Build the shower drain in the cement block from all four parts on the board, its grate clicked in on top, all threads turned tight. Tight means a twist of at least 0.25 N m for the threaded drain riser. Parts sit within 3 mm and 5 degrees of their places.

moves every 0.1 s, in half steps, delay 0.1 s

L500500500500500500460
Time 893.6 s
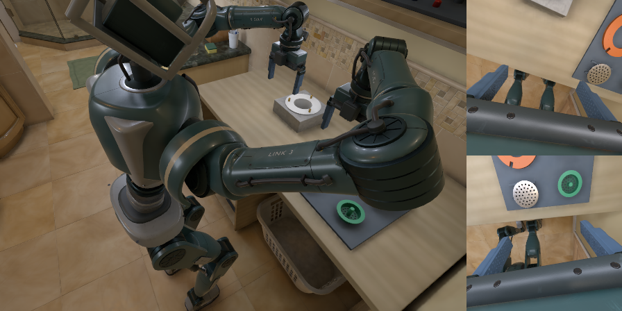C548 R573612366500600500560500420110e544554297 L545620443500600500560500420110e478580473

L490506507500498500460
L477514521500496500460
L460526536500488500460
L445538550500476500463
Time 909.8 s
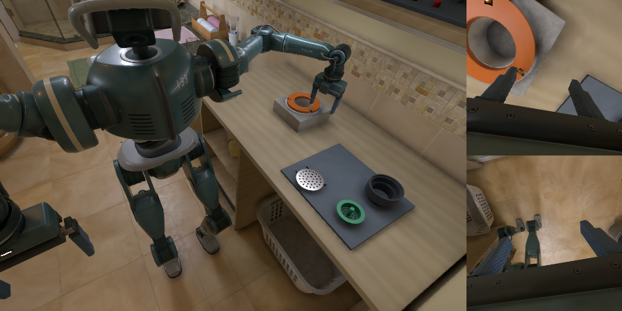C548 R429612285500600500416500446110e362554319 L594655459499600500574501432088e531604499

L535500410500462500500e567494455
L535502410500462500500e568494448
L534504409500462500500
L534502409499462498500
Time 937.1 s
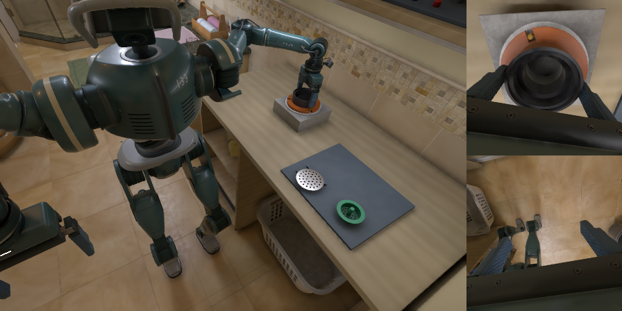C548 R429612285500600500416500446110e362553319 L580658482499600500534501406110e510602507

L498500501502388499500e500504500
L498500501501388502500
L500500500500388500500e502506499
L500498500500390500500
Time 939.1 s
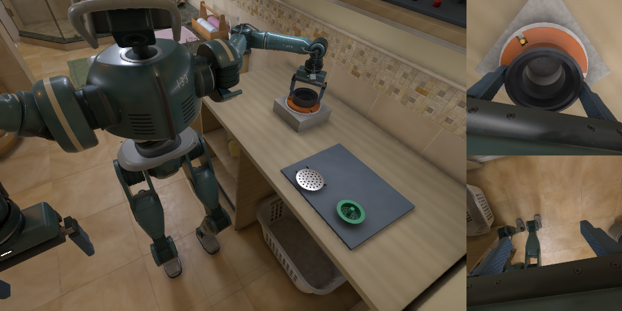C548 R429612285500600500416500446110e362553319 L580658482499600500407499536110e510606507

L500500500500438500500
hold
hold
L500500500500500500497
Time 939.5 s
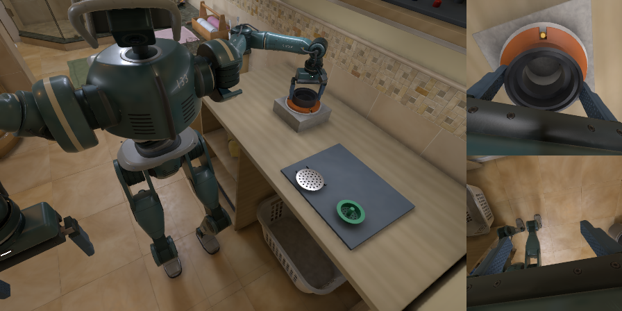C548 R429612285500600500416500446110e362553319 L580658482499600500400499499110e510606507

hold
L500500500500500500497
hold
L500498500500500500497
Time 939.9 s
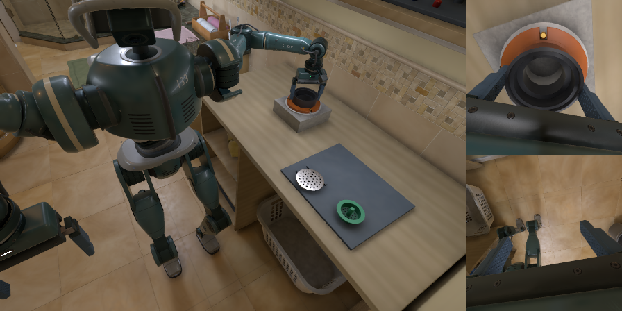C548 R429612285500600500416500446110e362553319 L580658482499600500400499499104e510606507

Le504508498
hold
L500498500500528500496
L500500500500570500508
L500500500500598500500e498496501
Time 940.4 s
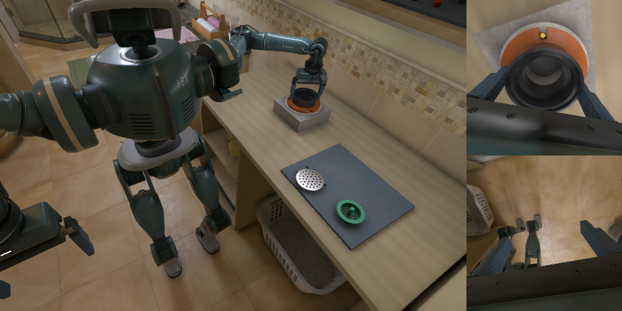C548 R429612285500600500416500446110e362553319 L580658482499600500400499505104e510607507

L500500500498606501500
L500500500498608501500e498498501
L500500500500610500500
L500500500500608500500e498498501
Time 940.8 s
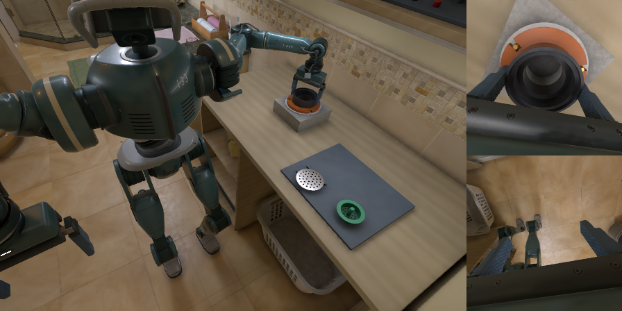C548 R429612285500600500416500446110e362553319 L580658482499600500429499571104e510606507

L500500500499608498500
L500500500497608499500e500496500
L500500500498608501500
L500500500498608501500e498498501
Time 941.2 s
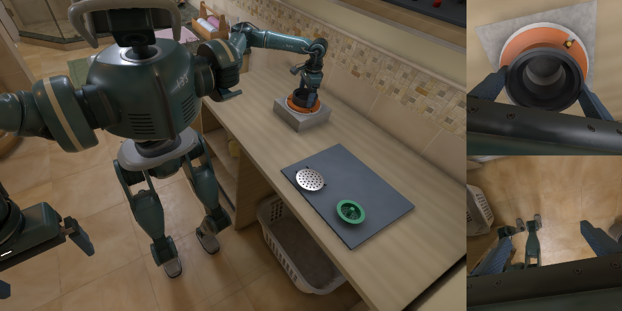C548 R429612285500600500416500446110e362553319 L580658482499600501499499600104e510604507

L500500500497608499500
L499500498497610499500e500498500
L499500498497610499500
L499500498496608502500e502504499
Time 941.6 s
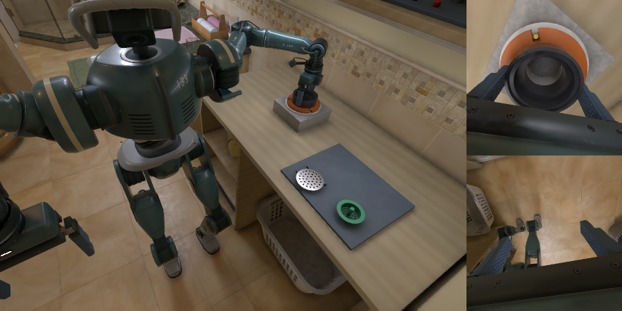C548 R429612285500600500416500446110e362554319 L580659482499600501570499571104e510603507

L499500498498608501500
L500500500498608501500e500498500
L499500498498608501500
L499500498499610503500e500502500
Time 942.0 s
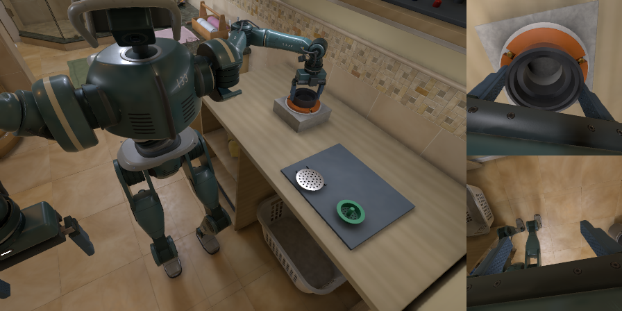C548 R429612285500600500416500446110e362553319 L580659482500600501600500502104e510603507

L499500498499608503500
L499500498499596503500
L497500499499576503500e504496500
L499500498499554503500
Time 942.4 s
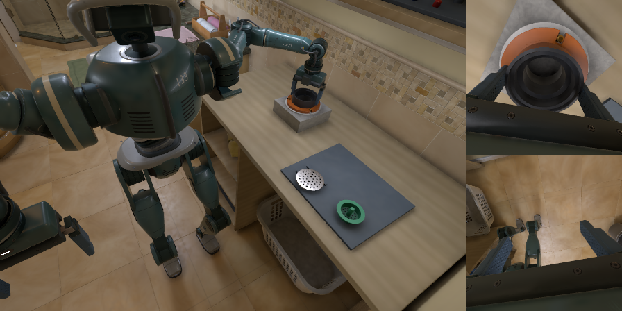C548 R429612285500600500416500446110e362552318 L580659482500600500575500433104e510602507

L500500500501538502500
L500500500500524500500
hold
hold
